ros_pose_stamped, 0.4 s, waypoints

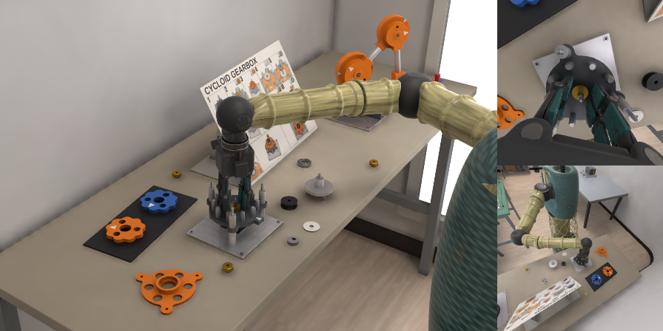R 751 -93 938, 1 0 -100, -55 -84 -1, 35. Base. Camera -121 1034 1888, 51 -69 -51, -80 -60 1
pose: {position: {x: 0.7509, y: -0.0928, z: 0.9379}, orientation: {x: -0.958, y: 0.287, z: -0.003, w: 0.003}}
gripper: {position: 0.0350}
base: {forward: 0.0000, left: 0.0000, turn_left: 0.000}

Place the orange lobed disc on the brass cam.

pose: {position: {x: 0.7662, y: -0.0780, z: 0.9903}, orientation: {x: -0.967, y: 0.254, z: -0.002, w: 0.003}}
gripper: {position: 0.0455}
